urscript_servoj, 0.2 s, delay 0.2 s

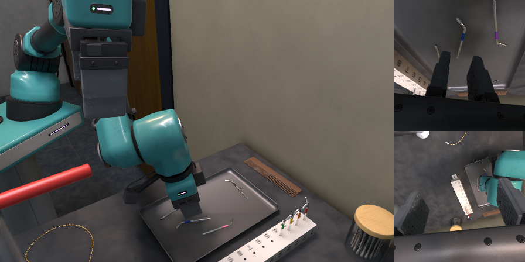R joints -16 52 33 -24 105 -40, 753 -216 400, -9 -10 -99, -79 62 1, 94. L joints -25 66 71 -42 53 90, 768 -38 61, 20 17 -97, -62 78 1, 26. Camera 992 -433 530, -40 75 -53, 88 47 0
servoj([-0.2716, 0.9147, 0.5828, -0.4252, 1.8410, -0.6936]) # right
rq_move(1) # right
servoj([-0.4379, 1.1594, 1.2395, -0.7252, 0.9191, 1.5778]) # left
rq_move(183) # left

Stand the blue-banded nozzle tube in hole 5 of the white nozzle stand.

servoj([-0.4317, 1.1693, 1.2478, -0.7364, 0.9026, 1.5894]) # left
rq_move(227) # left
